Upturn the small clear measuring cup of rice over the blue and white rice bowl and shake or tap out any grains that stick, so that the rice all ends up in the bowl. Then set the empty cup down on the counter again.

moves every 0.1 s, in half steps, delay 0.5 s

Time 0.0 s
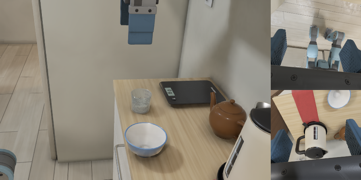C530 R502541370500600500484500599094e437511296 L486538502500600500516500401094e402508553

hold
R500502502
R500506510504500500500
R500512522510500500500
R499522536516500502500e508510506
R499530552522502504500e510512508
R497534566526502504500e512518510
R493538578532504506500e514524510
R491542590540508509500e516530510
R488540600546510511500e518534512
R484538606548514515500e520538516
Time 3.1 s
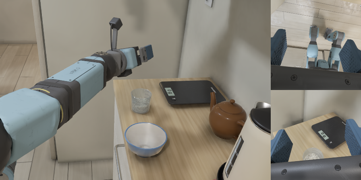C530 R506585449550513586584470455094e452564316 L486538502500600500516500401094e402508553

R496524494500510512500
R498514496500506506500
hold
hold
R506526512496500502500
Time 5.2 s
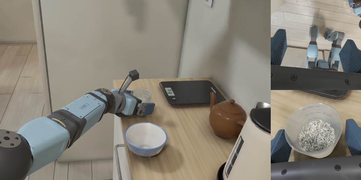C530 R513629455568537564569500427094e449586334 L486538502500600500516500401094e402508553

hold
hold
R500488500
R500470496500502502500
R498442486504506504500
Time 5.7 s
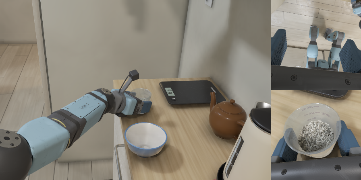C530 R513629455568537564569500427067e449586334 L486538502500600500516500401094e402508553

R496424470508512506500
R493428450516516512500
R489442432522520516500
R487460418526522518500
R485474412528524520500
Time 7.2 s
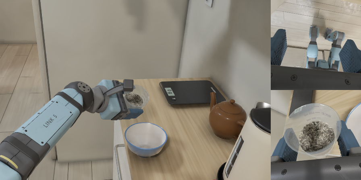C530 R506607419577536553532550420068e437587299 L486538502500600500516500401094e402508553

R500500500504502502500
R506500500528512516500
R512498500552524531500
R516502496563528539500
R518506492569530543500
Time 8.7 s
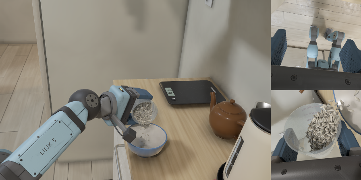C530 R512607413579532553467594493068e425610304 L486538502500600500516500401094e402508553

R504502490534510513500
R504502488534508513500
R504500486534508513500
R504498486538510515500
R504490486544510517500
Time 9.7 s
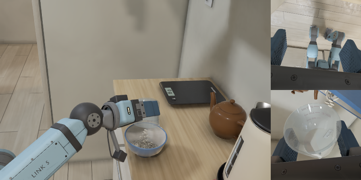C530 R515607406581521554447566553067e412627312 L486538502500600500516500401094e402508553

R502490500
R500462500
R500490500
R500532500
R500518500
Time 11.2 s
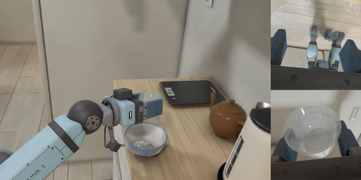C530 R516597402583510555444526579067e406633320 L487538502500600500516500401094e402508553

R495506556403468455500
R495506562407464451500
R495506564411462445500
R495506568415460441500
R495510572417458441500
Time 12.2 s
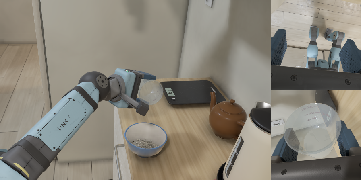C530 R515599424575532558481594472067e437597309 L487538502500600500516500401094e402508553

R495570550457472465500
R495578536472480478500
R498574520486490488500
R498560508
R498542504
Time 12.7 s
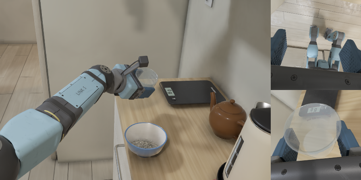C530 R514607446570536561553531421067e451577323 L486538502500600500516500401094e402508553

R500524500
R500512500
hold
hold
hold
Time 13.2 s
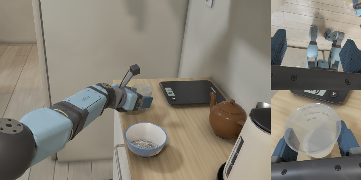C530 R513626455568537563568500427067e451581334 L487538502500600500516500401094e402508553

R500502500500500502527
hold
hold
R500502500500500500500
hold
hold
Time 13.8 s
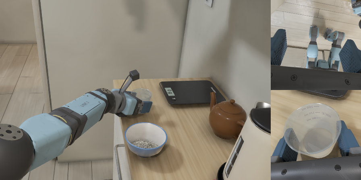C530 R513629455568537563568500427067e450584335 L486538502500600500516500401094e402508553

R494492496
R484482486500498500500
R472462474
R463440461
R455426455
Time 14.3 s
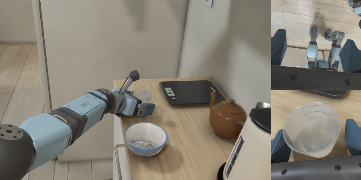C530 R513630455568538563568500427094e451584335 L486538502500600500516500401094e402508553

R453420453
R459430459
R470452472
R484474484
R494488494
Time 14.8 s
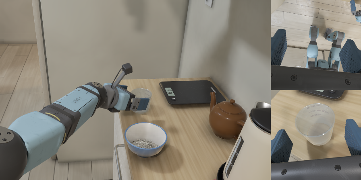C530 R507622449567538564569500427094e451578327 L487538502500600500516500401094e402508553

hold
hold
hold
hold
hold
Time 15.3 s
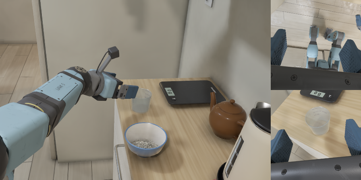C530 R498606440567538564569500427094e450568314 L486538502500600500516500401094e402508553

hold
hold
hold
hold
hold
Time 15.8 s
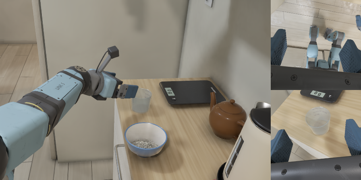C530 R498606440567538564569500427094e450567314 L486538502500600500516500401094e402508553

hold
hold
hold
hold
hold
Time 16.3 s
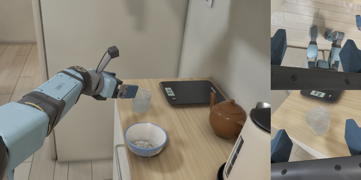C530 R498606440567538564569500427094e450567314 L486538502500600500516500401094e402508553

done
